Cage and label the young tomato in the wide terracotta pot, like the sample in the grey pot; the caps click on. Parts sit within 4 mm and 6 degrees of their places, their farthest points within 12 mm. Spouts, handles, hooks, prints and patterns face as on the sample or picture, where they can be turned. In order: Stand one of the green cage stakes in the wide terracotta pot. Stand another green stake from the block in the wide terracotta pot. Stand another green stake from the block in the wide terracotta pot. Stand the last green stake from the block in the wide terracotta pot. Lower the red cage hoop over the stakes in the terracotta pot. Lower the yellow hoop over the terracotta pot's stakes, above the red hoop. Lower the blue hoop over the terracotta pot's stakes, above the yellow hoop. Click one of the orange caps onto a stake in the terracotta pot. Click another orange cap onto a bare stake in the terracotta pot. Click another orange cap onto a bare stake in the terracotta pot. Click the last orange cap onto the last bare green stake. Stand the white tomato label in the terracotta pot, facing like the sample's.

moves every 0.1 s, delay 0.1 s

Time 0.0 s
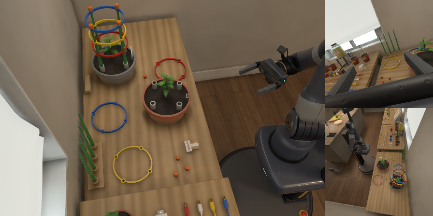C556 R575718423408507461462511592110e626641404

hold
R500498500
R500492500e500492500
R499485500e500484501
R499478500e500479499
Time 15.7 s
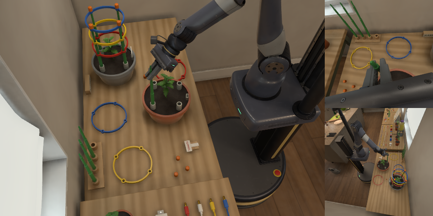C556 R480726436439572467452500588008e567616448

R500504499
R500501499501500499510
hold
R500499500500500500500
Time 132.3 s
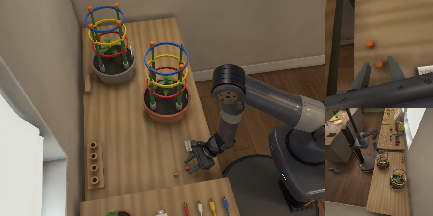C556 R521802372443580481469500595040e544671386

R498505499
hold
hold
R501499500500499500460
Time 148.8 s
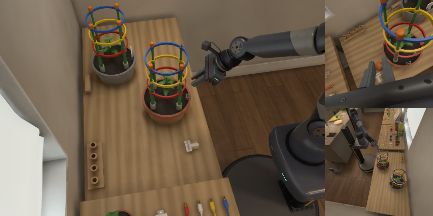C556 R523711422438579506510500599017e612613381

R504469543500509500500
R500475547500509500500
R495484551500508500500
R492493553500508500500
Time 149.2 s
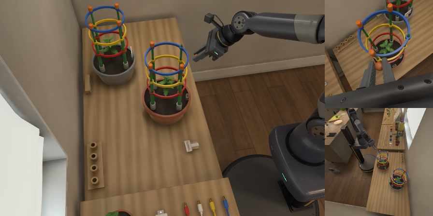C556 R524699441440579514523501597017e615612382

R489501550500507500500
R488506544501505500500
R490509533501503500500
R494509521500502501500
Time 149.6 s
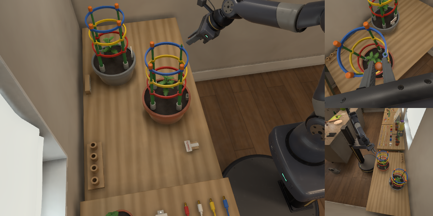C556 R519700462442579519532501595017e607616394

R497511509
R499512502
R500507499501500500500
hold
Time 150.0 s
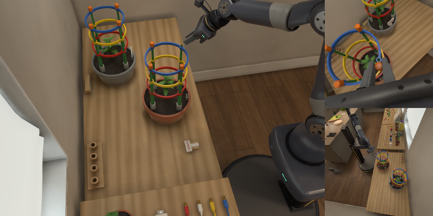C556 R517705466441579520533501594017e603619399

R501500499
hold
R499500500
R492501501
R486503502
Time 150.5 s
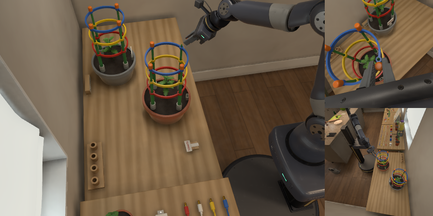C556 R517705465442579520533500594017e603619399

R486505503
R490506502
R495506501
R499507500
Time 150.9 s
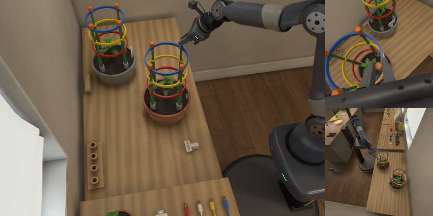C556 R512707467442579520533500594017e599621402

R501508499
R501508499
R501505500
hold
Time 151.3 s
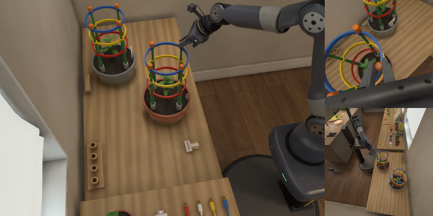C556 R511710467441578520533500594017e598622403

hold
R500502499
R500503499
R501509499499500498500
R501515499498500496500
R501516498
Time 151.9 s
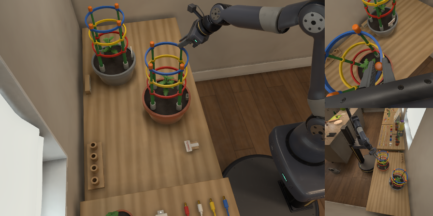C556 R512711467442579520533500594017e597622403

R501515498
hold
hold
R500509498499500499500
R500503498499500500500
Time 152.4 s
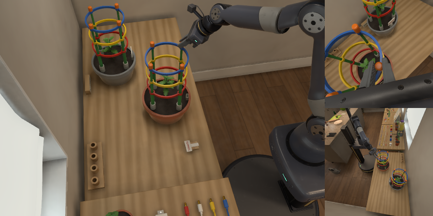C556 R512711467442579520533500594017e597622403

R500501499
R500501500500500499510
R500501500500500500509
hold
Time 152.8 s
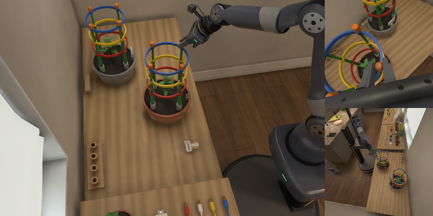C556 R512711467442579520533500594023e597622403

hold
R502498499500500500514
R508491496
R514485493500500500540
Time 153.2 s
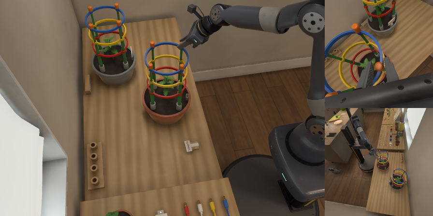C556 R512711467442579520533500594026e598622403

R515486491500499499540
R514492489500499499535
R515499480499498497500
R516506470498497495500
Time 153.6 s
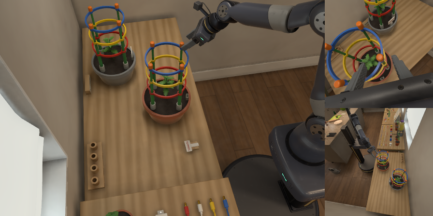C556 R518706463442579520532500595063e603618398

R518513461497496493500
R519518456497495491500
R517524453497494489500
R514529454497493488500
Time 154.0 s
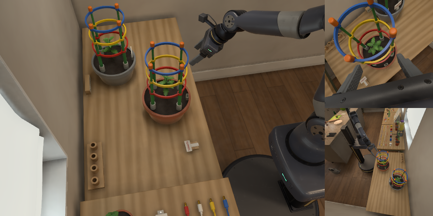C556 R526711448449585514527500596080e607615391

R511534458497492487500
R508537462497491486500
R504542465497491486500
R501545468498492486500
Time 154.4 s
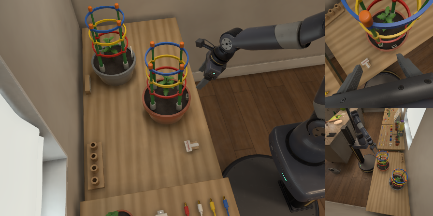C556 R531725429465594506515500599080e604616388

R499546472498492485500
R497547475499492485500
R495548479499492486500
R495548480499493486500
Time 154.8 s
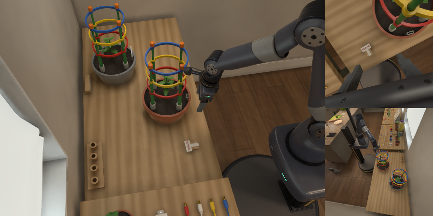C556 R531745417487599501503500600080e588623392

R495549481500493486500
R495548481501493487500
R496547482501493488500
R497548482501494489500
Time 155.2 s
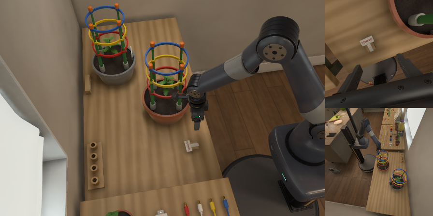C556 R529766408508600501492500600080e568637393

R499547483501495491500
R500544485501495492500
R501534490501497495500
R501524494501498497500
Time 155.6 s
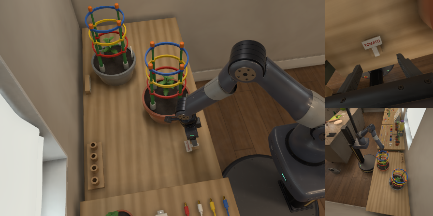C556 R528787401523597504483500599080e553654390

R501512498
hold
hold
R500499500
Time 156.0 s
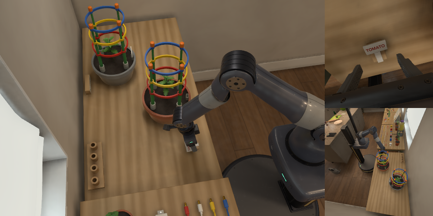C556 R528793399526597505482500598080e549661389

R499501500
R496508499
R492516498499499500500
R492520498
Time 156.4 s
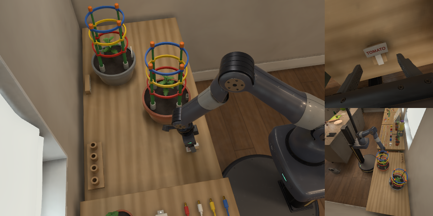C556 R527796399526597505482500598080e548662389

R494519499
R498516499
R500513500
R501507500
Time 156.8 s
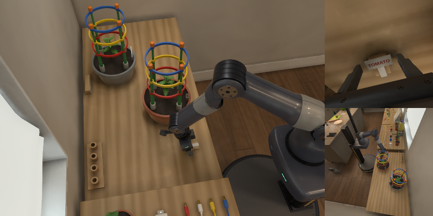C556 R524804398526597504481501598080e545670389

R501502500
hold
R501499500500499500460
R501499500500499500460
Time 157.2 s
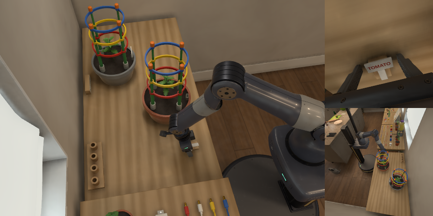C556 R524805399526597504481501598079e544672389

R501499500500500500460
R501499500500500500460
R501499500500500500460
R501500500500500501490
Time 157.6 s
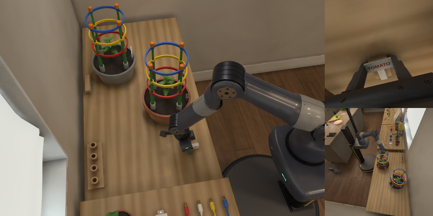C556 R524805398526596505480501598055e544672389

R500498500500500501490
R500492500500500500490
R501485500
R501479500
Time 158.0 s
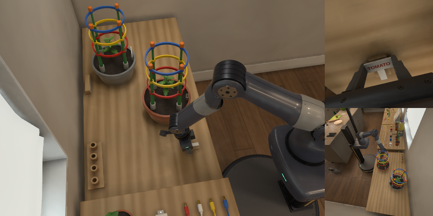C556 R524803398525597505480501598055e545670389

R501475501
R501479500
R501484500
R501492500
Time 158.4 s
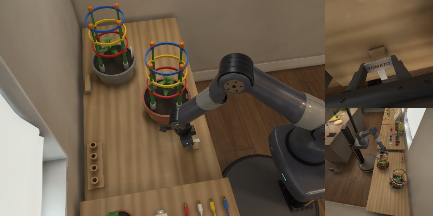C556 R524794399525597505480500598055e548663389

R501497500
hold
hold
R503490504499501504500
R505480508498502509500
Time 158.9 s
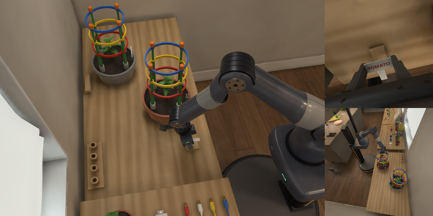C556 R525792399525597504480501598055e549661388

R508476512497503513500
R510477515496504515500
R510479517496504517500
R510481518496504517500
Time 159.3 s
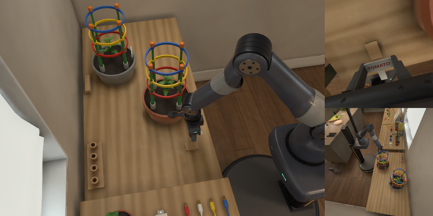C556 R528783404505600498485502599055e558649393

R508484518496504517500
R506485518497504517500
R505486517497504517500
R504487516497504515500
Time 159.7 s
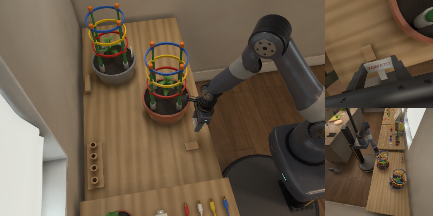C556 R531776412479598493491505599055e569640401

R503488517498503515500
R502489517498503515500
R500488518498503516500
R499487521498504517500
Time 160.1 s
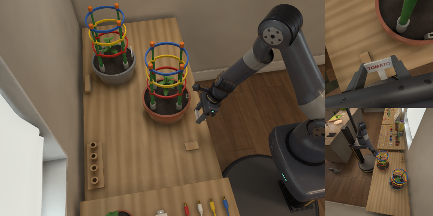C556 R532771419458590491495507600055e576637409

R498487524499504518500
R498488525499504519500
R497487526499504519500
R496487528499504518500
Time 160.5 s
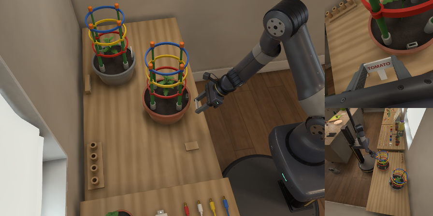C556 R531766429435576492499509600055e583639418

R495487529499504518500
R494488530499504517500
R492490529500503515500
R492493525500503512500
